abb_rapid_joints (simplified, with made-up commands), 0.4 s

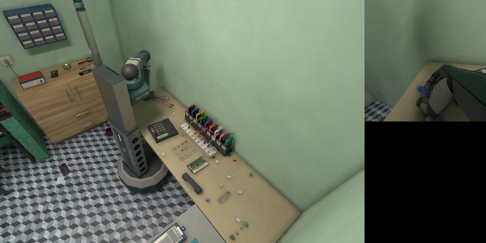R joints -35 94 112 -83 61, 374 269 3, 11 72 -68, 99 -15 0, 0, tips 20 36 106, 18 58 107, 6 44 63. Torso joints 806. Base. Camera -541 -1028 1249, 51 46 -73, 68 -73 1
MoveAbsJ [-35.5,93.7,111.8,-82.7,60.6], v10, fine, tool0;
g_MoveTo 0.0;
Set_thumb [19.9,36.3,106.3];
Set_index [18.4,58.2,106.9];
Set_middle [6.4,44.3,63.3];
Set_torso [806.1];
Set_base [0.0,0.0,0.0];

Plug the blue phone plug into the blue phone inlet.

MoveAbsJ [-35.5,92.2,113.6,-83.0,60.6], v30, fine, tool0;
Set_thumb [18.9,47.3,99.8];
Set_index [20.4,48.2,101.8];
Set_middle [6.4,45.4,62.1];
Set_base [-0.1,0.0,0.0];
